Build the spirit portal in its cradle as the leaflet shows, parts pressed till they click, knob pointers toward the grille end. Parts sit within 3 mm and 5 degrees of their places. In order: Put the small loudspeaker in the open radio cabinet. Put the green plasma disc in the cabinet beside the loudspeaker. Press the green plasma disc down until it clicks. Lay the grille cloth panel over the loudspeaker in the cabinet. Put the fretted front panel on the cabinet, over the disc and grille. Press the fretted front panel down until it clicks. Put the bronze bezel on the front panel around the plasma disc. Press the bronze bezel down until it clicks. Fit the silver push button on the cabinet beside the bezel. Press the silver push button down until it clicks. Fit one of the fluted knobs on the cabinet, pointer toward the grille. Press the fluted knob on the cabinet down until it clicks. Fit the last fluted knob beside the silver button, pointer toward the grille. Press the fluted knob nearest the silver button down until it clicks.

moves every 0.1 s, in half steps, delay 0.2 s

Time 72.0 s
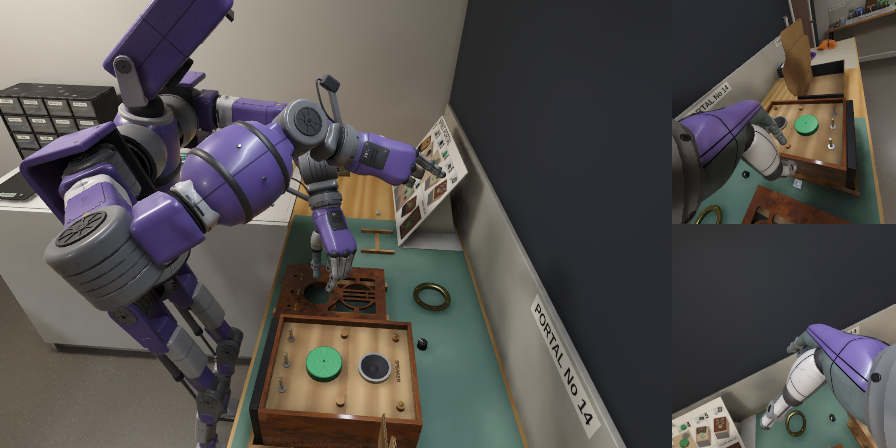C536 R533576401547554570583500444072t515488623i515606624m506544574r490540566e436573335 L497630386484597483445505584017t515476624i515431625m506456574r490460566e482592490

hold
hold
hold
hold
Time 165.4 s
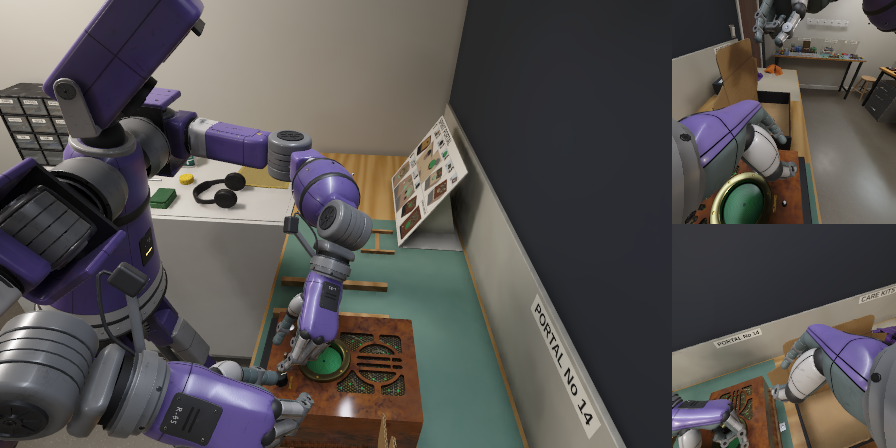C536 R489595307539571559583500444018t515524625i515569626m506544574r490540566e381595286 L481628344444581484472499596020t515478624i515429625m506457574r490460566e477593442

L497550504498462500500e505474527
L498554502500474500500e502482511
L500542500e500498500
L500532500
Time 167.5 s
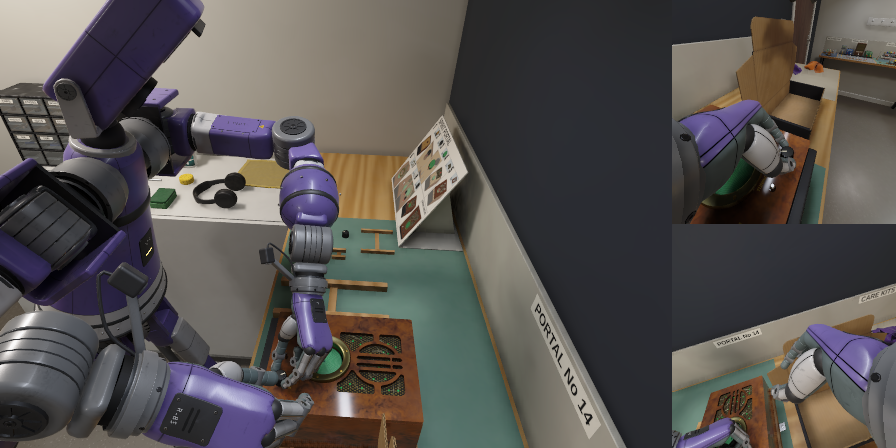C536 R489595307539571559583500444018t515524625i515569626m506544574r490540566e381595286 L481644344453581466441500581009t515471624i515438626m506457574r490460566e479590452

Lt502483495i503517494m500500497r500500497
Lm500500497r500500497
Lm500500497r500500497
Lm500500497r500500497
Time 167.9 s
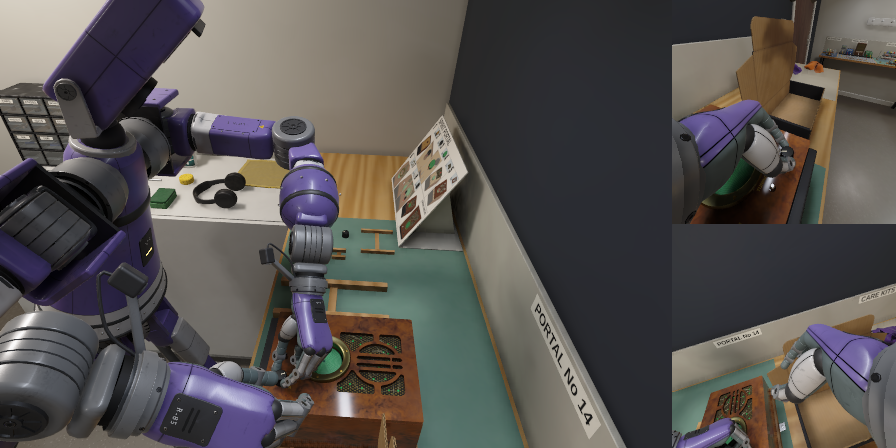C536 R489595307539571559583500444018t515524625i515569626m506544574r490540566e381595286 L481644344453581466441500581007t515470624i516440625m506456570r490460561e479590452

hold
L500500500500506500500m500500497r500499498
L500500498500516500500
L503500496500526500500m500500497r500499498
L503500496500534500500
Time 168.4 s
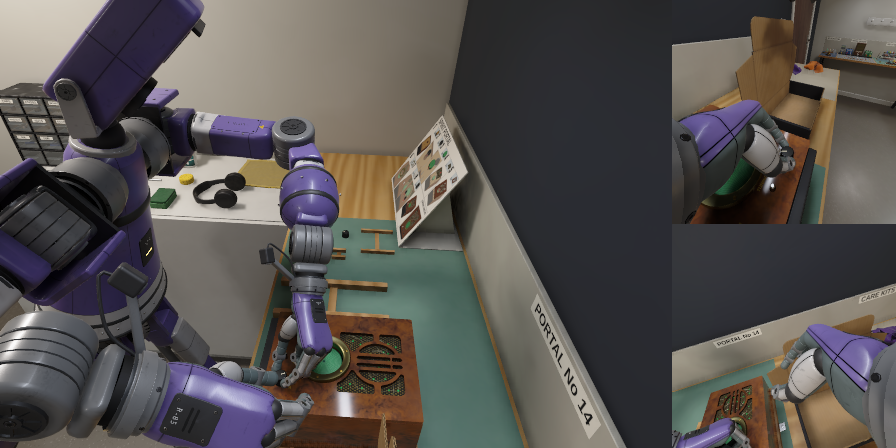C536 R488595307539571559583500444018t515524625i515569626m506544574r490540566e381595286 L481644344452581467442500582007t515470624i516440625m506456567r490460558e479591452

L501500496500536500500
L501500496500536500500m500499499r500498499
L501500496500534500500
L500500498500528500500
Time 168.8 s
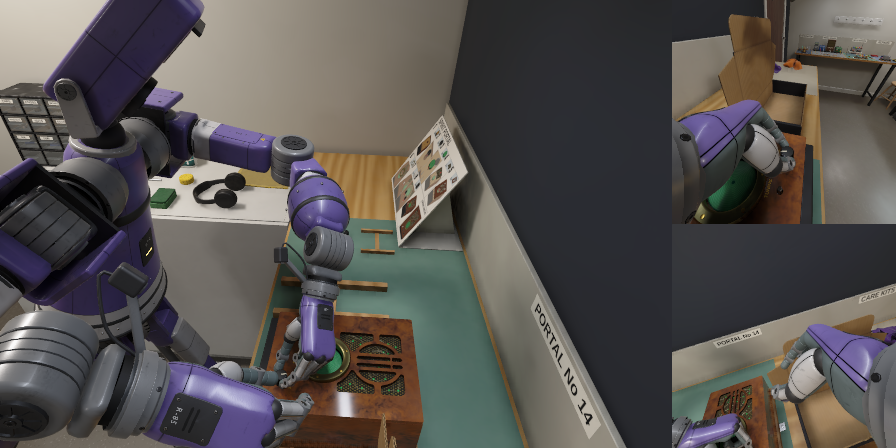C536 R489595307539571559583500444018t515524625i515569626m506544574r490540566e381595286 L481644343446581478462499592007t515470624i516440625m506456564r490459556e477600448

L500500500498518500500
L500500500
L500500500500502500500
hold
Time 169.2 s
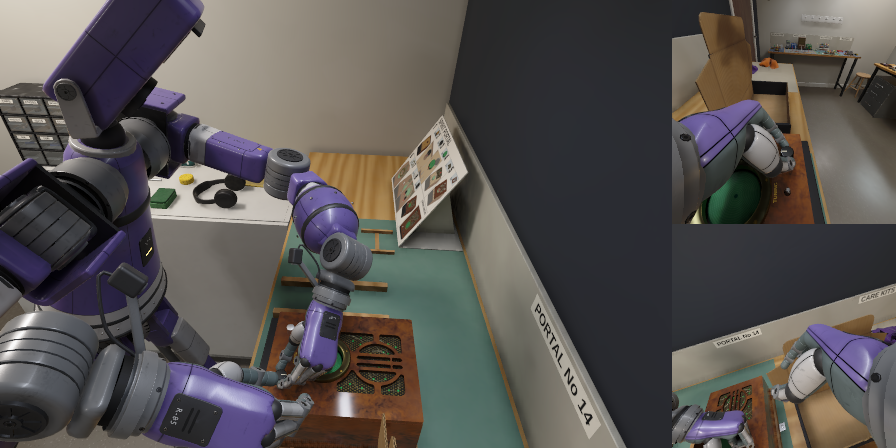C536 R489595307539571559583500444018t515524625i515569626m506544574r490540566e381595286 L481644343443581489481500598007t515470624i516439625m506455563r490457556e475603440

hold
hold
L500500502500494500500
L500500502500490500500
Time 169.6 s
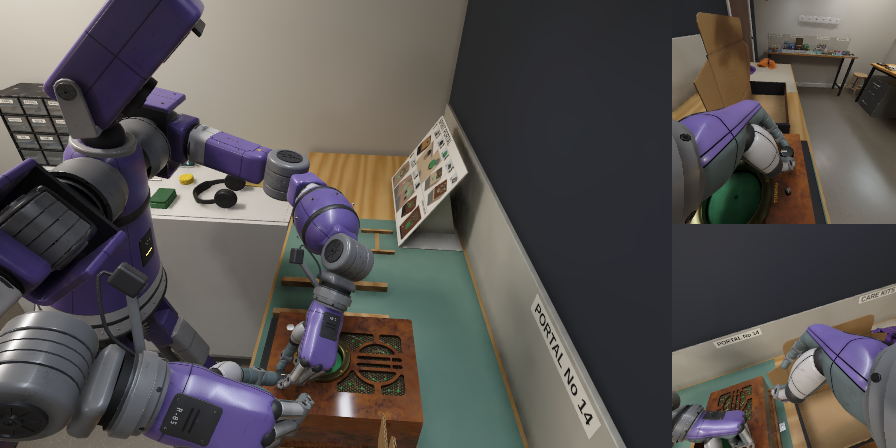C536 R489595307539571559583500444018t515524625i515569626m506544574r490540566e381595286 L481644343442581489482500598007t515470624i516439625m506455563r490457556e475603439

L500500502500492500500
hold
hold
hold
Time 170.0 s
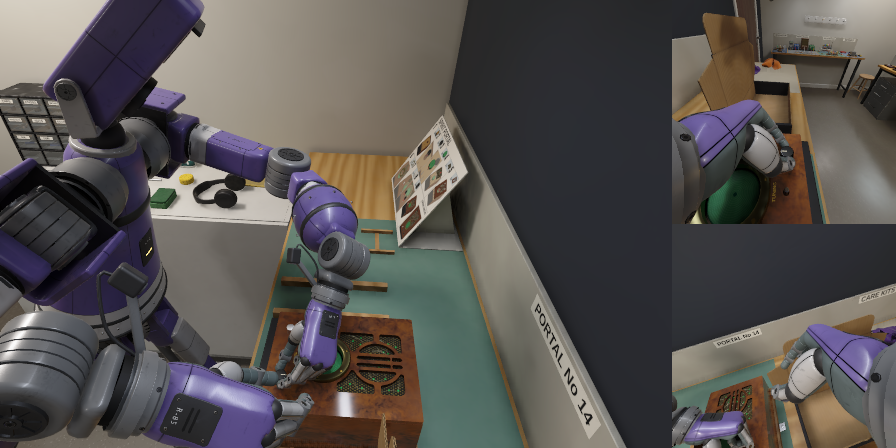C536 R489595307539571559583500444018t515524625i515569626m506544574r490540566e381595286 L481644343443581486477500597007t515470624i516439625m506455563r490457556e475603442

hold
Lt501492498i501509497
Lt500501500i500501500
Li500499500
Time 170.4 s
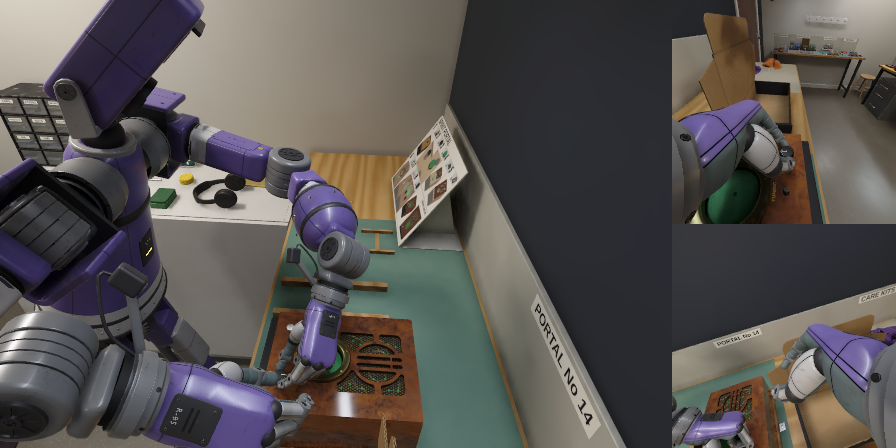C536 R489595307539571559583500444018t515524625i515569626m506544574r490540566e381595286 L481644343443581486477500597007t515470624i516439625m506455563r490457556e475603442

Lt500502500i500499500
Lt500502500i500498500
Lt500503500i500498500
Lt500503500i500496500
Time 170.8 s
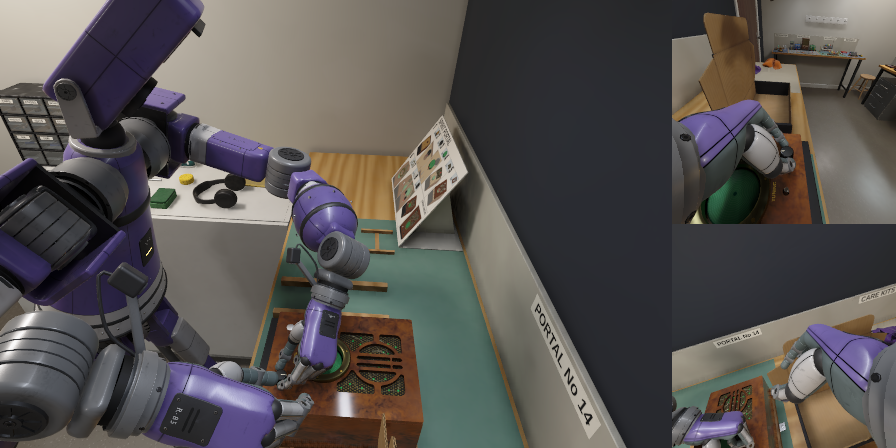C536 R489595307539571559583500444018t515524625i515569626m506544574r490540566e381595286 L481644343443581486477500597011t515472624i516437626m506455563r490457556e475603442

Lt500501500i500496500m500500502r500501502
Lm500501505r500501505
Lm500502507r500501505
Lm500501507r500501505
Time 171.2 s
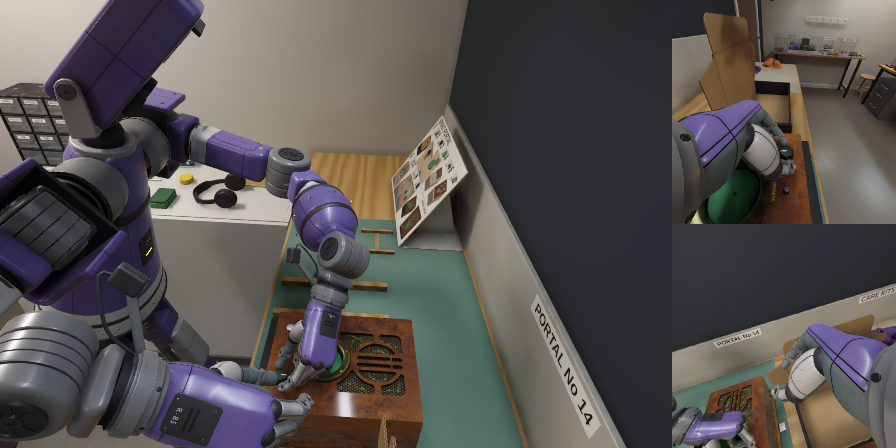C536 R489595307539571559583500444018t515524625i515569626m506544574r490540566e381595286 L481644343443581486477500597015t515474624i516433626m506455564r490457557e475603442

Lm500500505r500501505
Lt500501500m500499503r500501504
Lm500500502r500501503
Lm500500502
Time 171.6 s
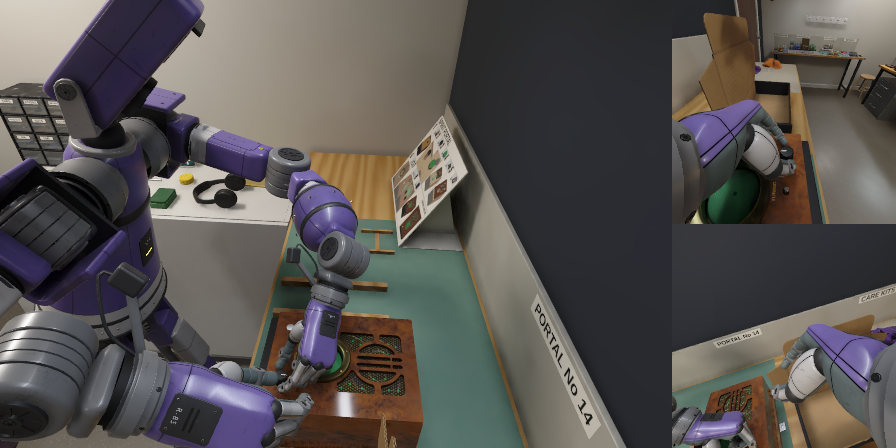C536 R489595307539571559583500444018t515524625i515569626m506544574r490540566e381595286 L481644343443581486477500597015t515474624i516432626m506457572r490459564e475603442

Lt501496500i500507499
hold
Li500506500
Lt500497500i500502500
Lt500501500i500501500
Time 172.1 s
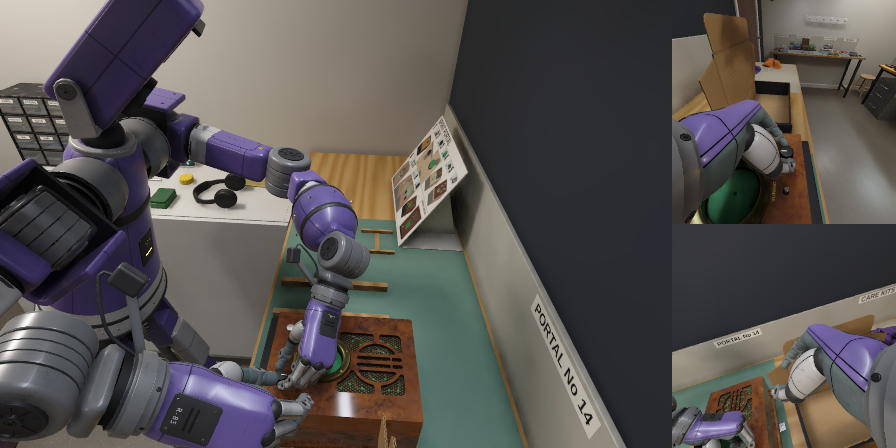C536 R489595307539571559583500444018t515524625i515569626m506544574r490540566e381595286 L481644343443581486477500597010t515472624i516437625m507457574r490460566e475603442

Lt500496499i500505498m500500499
Lt500492498i501509497m500500497r500500497
Lt501489497i502511496
Lm500500497r500500497
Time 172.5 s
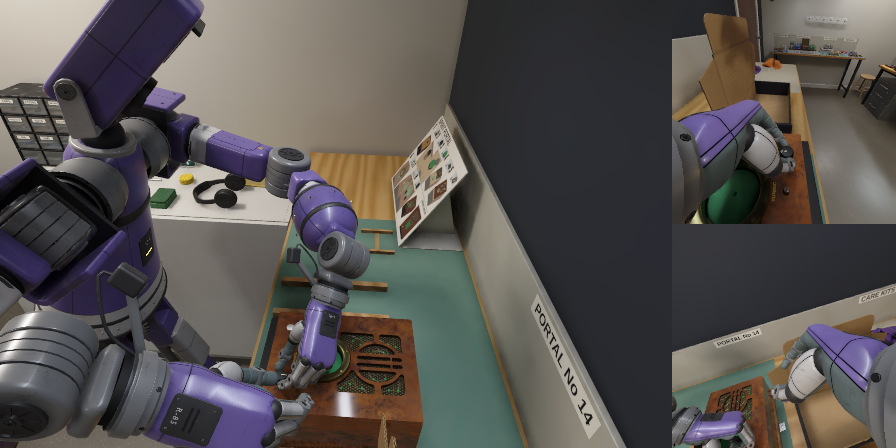C536 R489595307539571559583500444018t515524625i515569626m506544574r490540566e381595286 L481644343443581486477500597008t515471624i515438625m507457574r490460565e475603442

Lm500500497r500500497
Li501510497m500500497
Lm500500497r500500497
Lm500500497r500499497
L500500500500498500500
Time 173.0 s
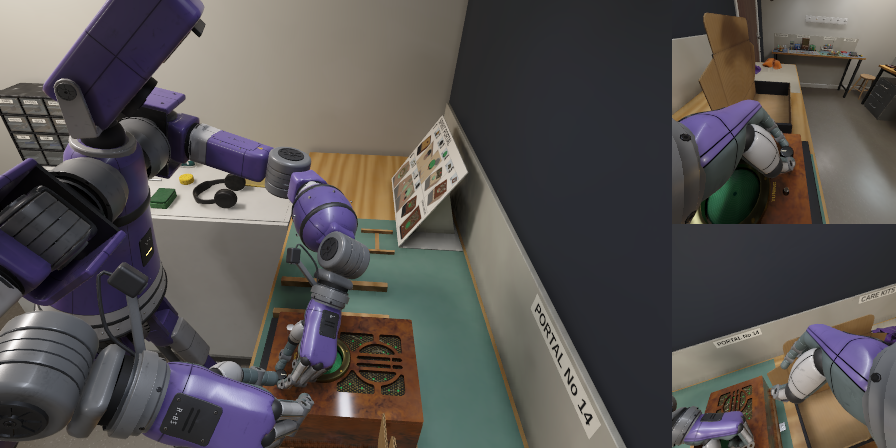C536 R489595307539571559583500444018t515524625i515569626m506544574r490540566e381595286 L481644343443581486477500597007t515470624i516439625m507456569r490460561e475603442

L500500500500494500500m500500497r500499498e503490507
Le504490509
Lm500500497r500499498
hold
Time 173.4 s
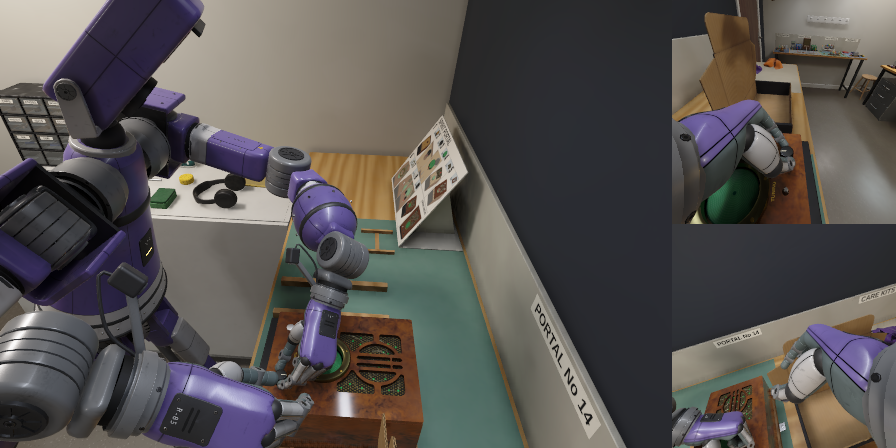C536 R489595307539571559583500444018t515524625i515569626m506544574r490540566e381595286 L481644343443581485475500597007t515470624i515439625m507456566r490459558e476602442

hold
Lm500499499r500499500
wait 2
L502500500500504500500
L500500500500510500500
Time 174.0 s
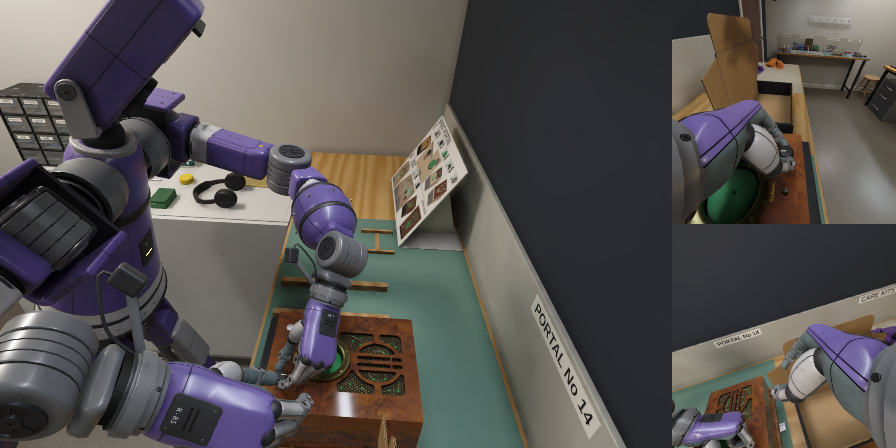C536 R489595307539571559583500444018t515524625i515569626m506544574r490540566e381595286 L481644343443581485474500597008t515470624i515439625m507456563r490457556e476601443

hold
hold
L502500500
hold
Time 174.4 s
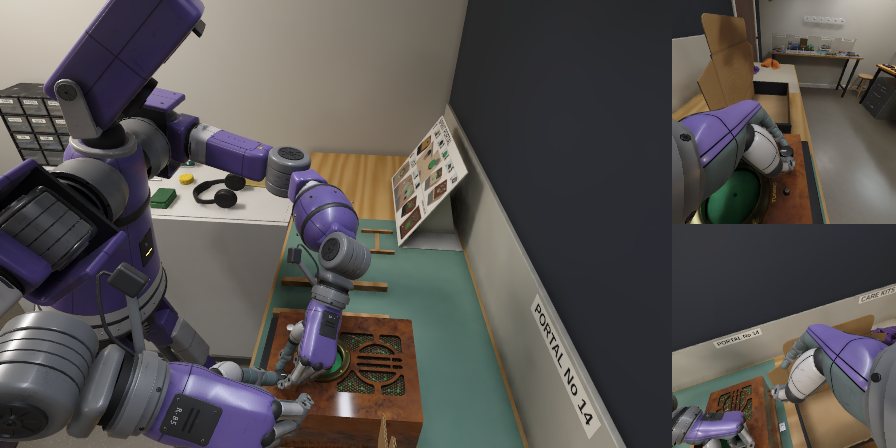C536 R489595307539571559583500444018t515524625i515569626m506544574r490540566e381595286 L481644343443581487479500598008t515470624i515439625m507455563r490457556e476602441

hold
hold
Lt500495499i501505499
Lt501500500i500501500
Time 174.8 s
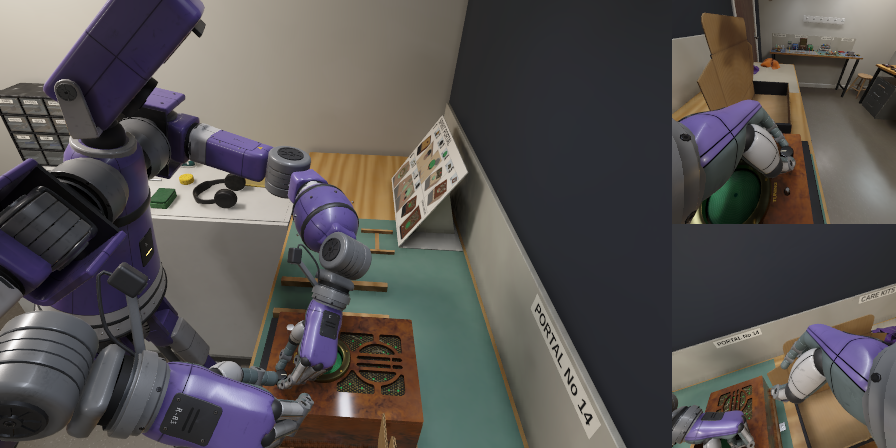C536 R488595307539571559583500444018t515524625i515569626m506544574r490540566e381595286 L481644343443581487479500598008t515470624i515439625m507455563r490457556e476602441

Lt500501500i500499500
Lt500502500i500499500
Lt500502500i500498500
Lt500502500i500498500
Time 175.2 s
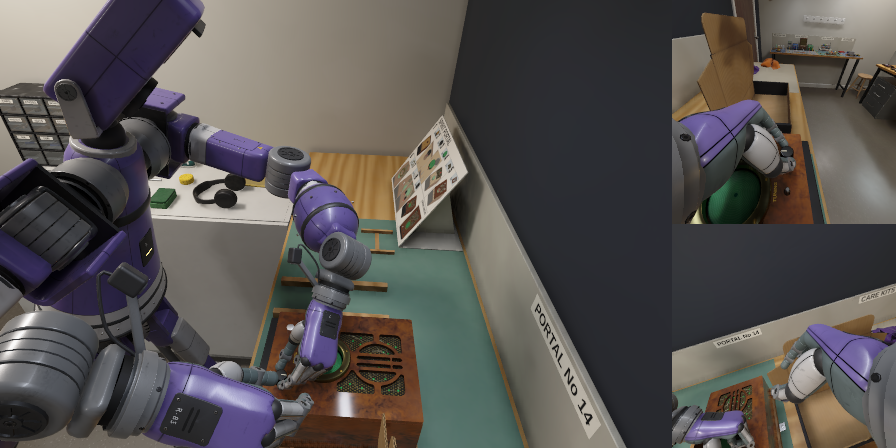C536 R489595307539571559583500444018t515524625i515569626m506544574r490540566e381595286 L481644343443581487479500598010t516471624i515437625m507455563r490457556e476602441

Li500497500m500500501
Li500497500m500501505r500502504
Lt500501500m500501506r500503506
Li500498500m499500506r500503507
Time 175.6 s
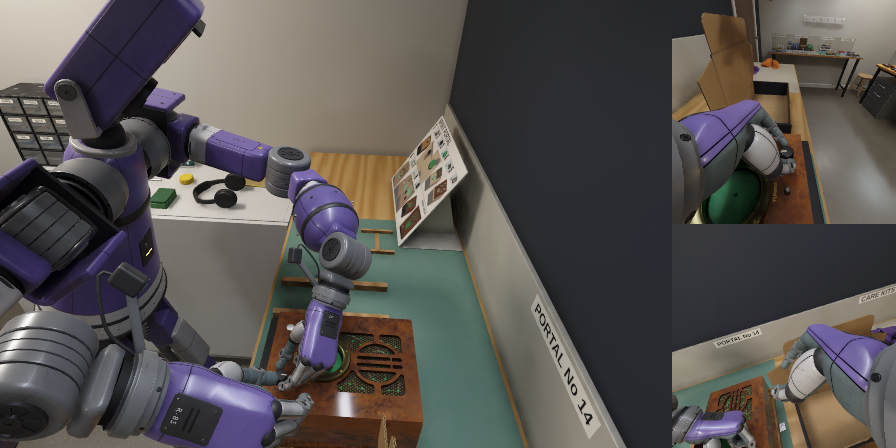C536 R489595307539571559583500444018t515524625i515569626m506544574r490540566e381595286 L481644343443581487479500598013t515473624i515435625m507455563r490457556e476602441

Lm499500506r500501506
Lm500500505
Lm500501503
Lm500500502r500500501
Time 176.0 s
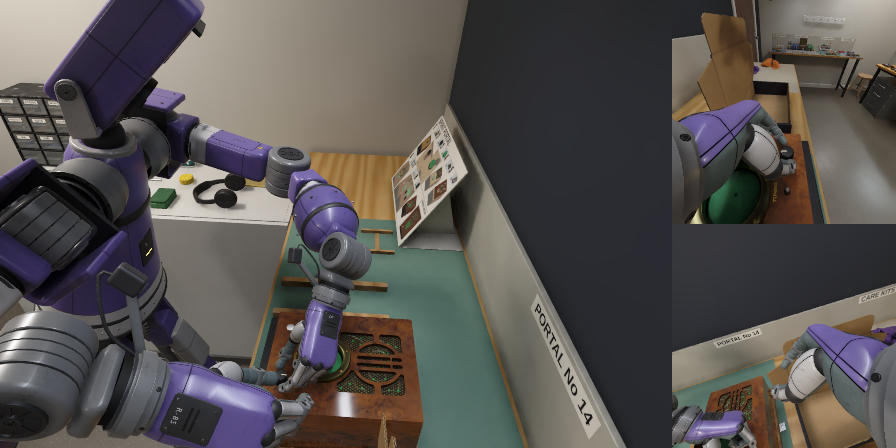C536 R489595307539571559583500444018t515524625i515569626m506544574r490540566e381595286 L481644343443581487479500598015t515474624i515432625m506456570r490460564e476602441

hold
L500494500
L500482502500502498500
L501476506502506492500
L502480511502516482500
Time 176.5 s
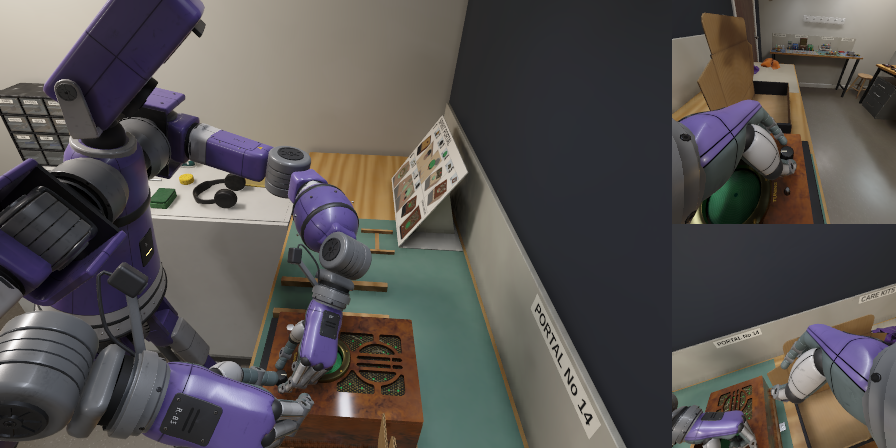C536 R489595307539571559583500444018t515524625i515569626m506544574r490540566e381595286 L481644343443581487479500598015t515474624i515431625m506457574r490460566e476602441

L501488515502524472500
L498490518503528466500
L500492520502526468500
L499494516503522476500
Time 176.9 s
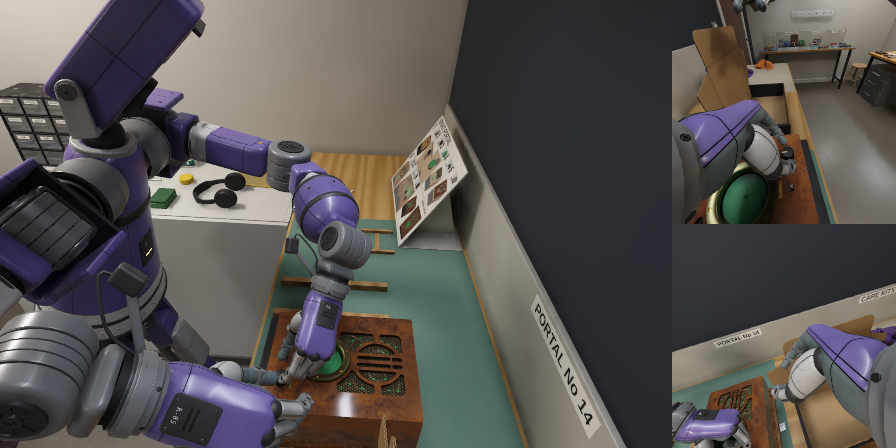C536 R489595307539571559583500444018t515524625i515569626m506544574r490540566e381595286 L482640346452587494489501599015t515474624i515431625m506457574r490460566e476598441

L500496510501514484500
L499498504502506492500
hold
hold
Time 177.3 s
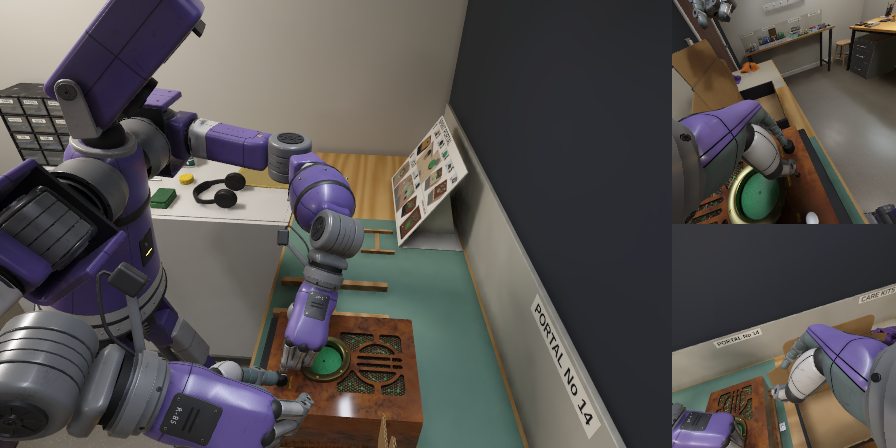C536 R488595307539571559583500444018t515524625i515569626m506544574r490540566e381595286 L482639349468595501504500600015t515474624i515431625m506457574r490460566e477594442

hold
Lt499498501i501497500
Lt501489498
Lt501488497i501497500
Lt502488497i502498500
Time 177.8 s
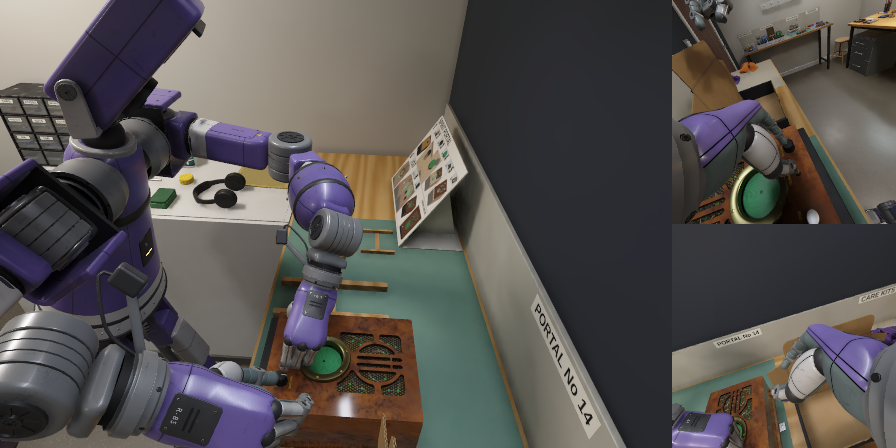C536 R489595307539571559583500444018t515524625i515569626m506544574r490540566e381595286 L482639349469595502505500600015t515473624i516430625m506457574r490460566e477593442

Lt502488496
Lt502488495
Lt502489495i502500500
Lt502489494
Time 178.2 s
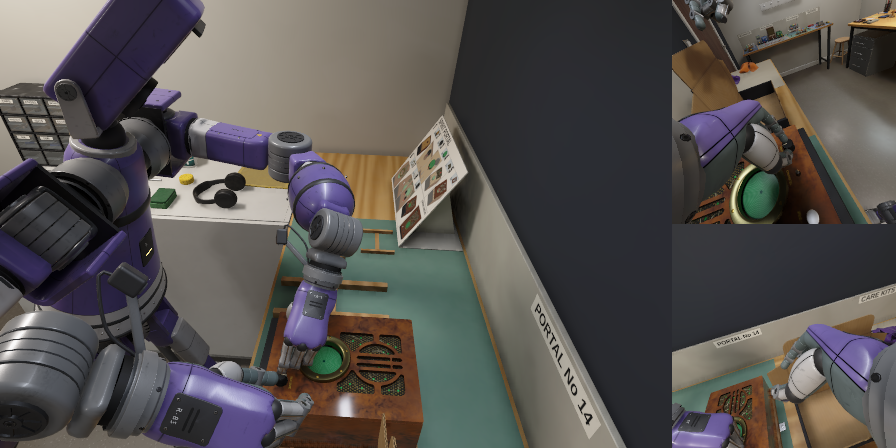C536 R489595307539571559583500444018t515524625i515569626m506544574r490540566e381595286 L482639349469595502505500600000t517457620i518428625m506457574r490460566e477593442

Lt502490494
Lt502491495i502500500
Lt501493497i501500500
Lt501495498
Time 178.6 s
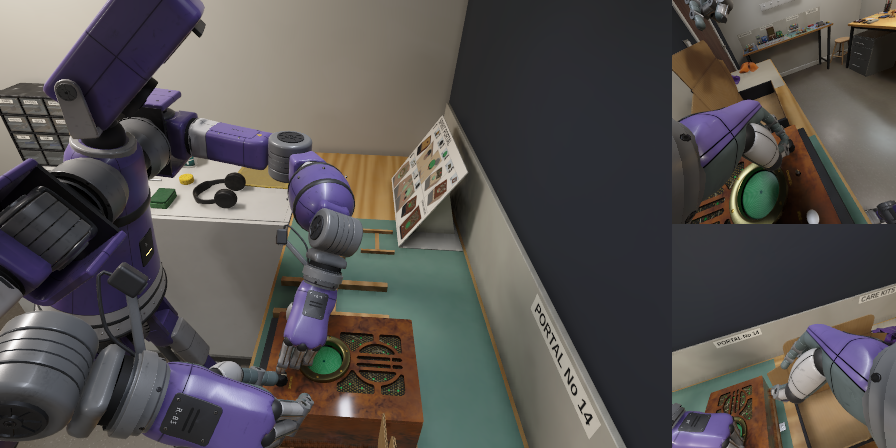C536 R489595307539571559583500444018t515524625i515569626m506544574r490540566e381595286 L482639349469595502505500600000t520444613i520428625m506457574r490460566e477593442

L502502500t503484489
L502506500t503485489
L502512500
L502514500
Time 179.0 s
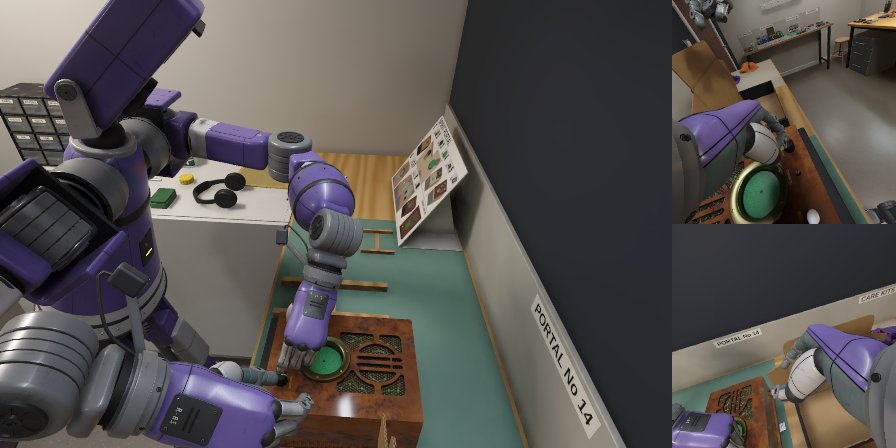C536 R488595307539571559583500444018t515524625i515569626m506544574r490540566e381595286 L482639349469595502505500600000t522432607i521427625m506457574r490460566e477593442

L500514500
L500514500
L500520502i500505500
L500524502i500507500
